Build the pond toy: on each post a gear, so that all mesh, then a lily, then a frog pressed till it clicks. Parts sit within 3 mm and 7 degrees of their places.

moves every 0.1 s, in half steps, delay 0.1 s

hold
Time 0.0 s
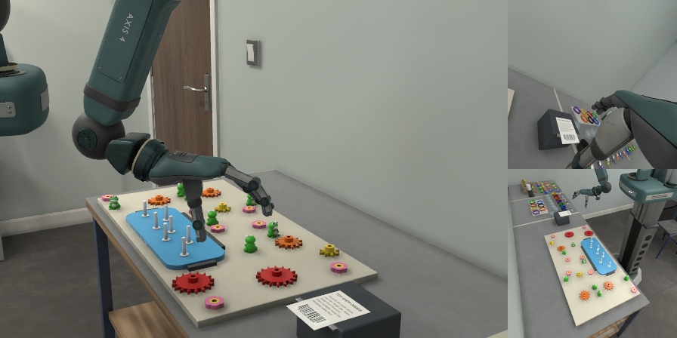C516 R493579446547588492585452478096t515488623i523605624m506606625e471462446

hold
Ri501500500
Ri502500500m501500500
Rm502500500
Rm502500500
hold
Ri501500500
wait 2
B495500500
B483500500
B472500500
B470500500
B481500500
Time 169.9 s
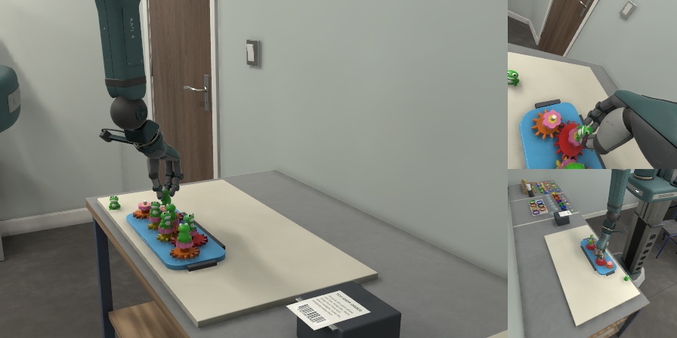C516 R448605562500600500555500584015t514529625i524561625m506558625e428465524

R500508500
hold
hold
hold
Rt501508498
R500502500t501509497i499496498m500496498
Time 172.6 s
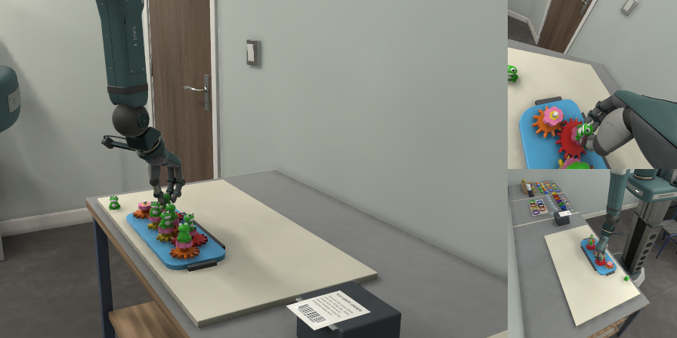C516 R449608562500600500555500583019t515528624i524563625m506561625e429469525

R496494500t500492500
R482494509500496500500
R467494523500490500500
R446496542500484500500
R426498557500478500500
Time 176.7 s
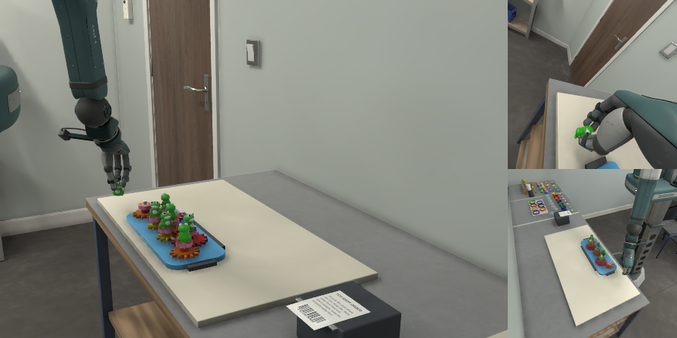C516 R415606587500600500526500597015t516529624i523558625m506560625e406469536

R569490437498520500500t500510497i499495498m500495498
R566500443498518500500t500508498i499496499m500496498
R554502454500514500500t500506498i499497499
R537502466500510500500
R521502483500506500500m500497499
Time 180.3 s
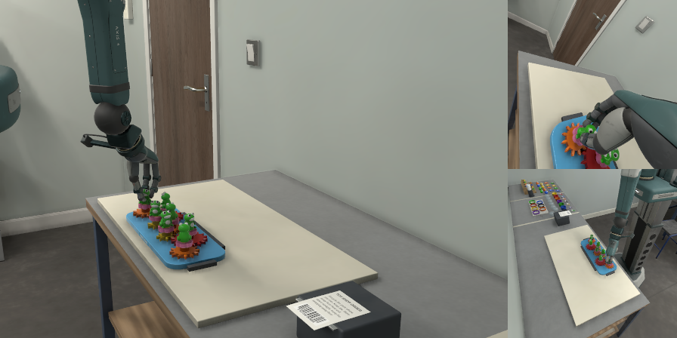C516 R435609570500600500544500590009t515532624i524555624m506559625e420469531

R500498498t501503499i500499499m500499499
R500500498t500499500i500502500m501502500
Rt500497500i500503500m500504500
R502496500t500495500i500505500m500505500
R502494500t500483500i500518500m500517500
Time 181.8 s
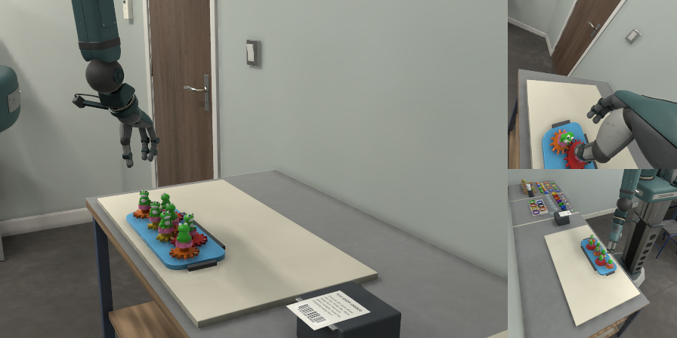C516 R433584565500600500544500590050t515514624i524579625m506579625e415446519

R491486482
R496496492
hold
hold
hold
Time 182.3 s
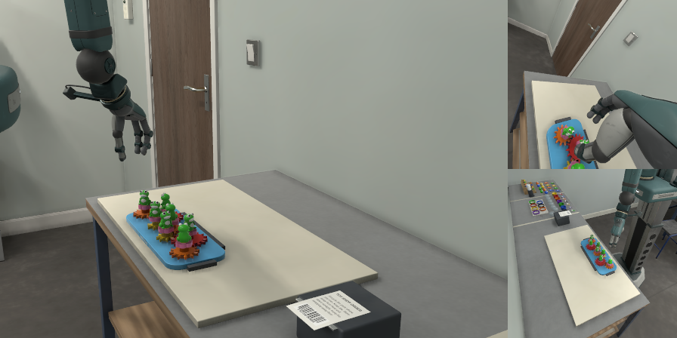C516 R430580561500600500544500590050t515514624i524579625m506579625e413442516

hold
hold
hold
hold
hold
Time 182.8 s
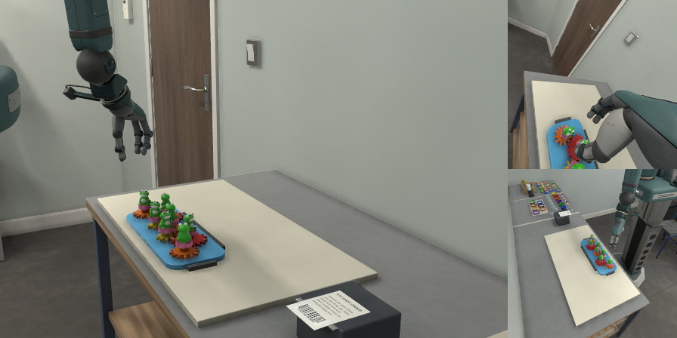C516 R430580561500600500544500590050t515514624i524579625m506579625e413442516

hold
hold
hold
hold
hold
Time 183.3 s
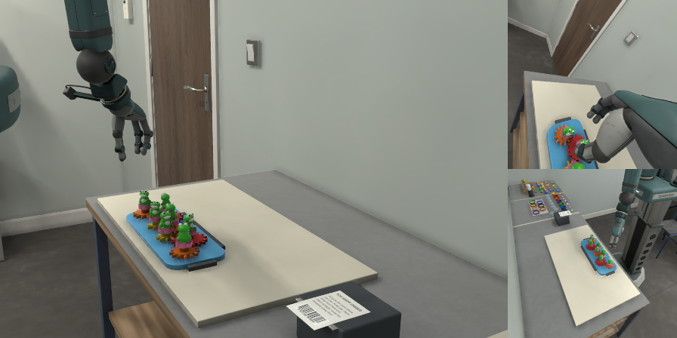C516 R430580561500600500544500590050t515514624i524579625m506579625e413442516

done
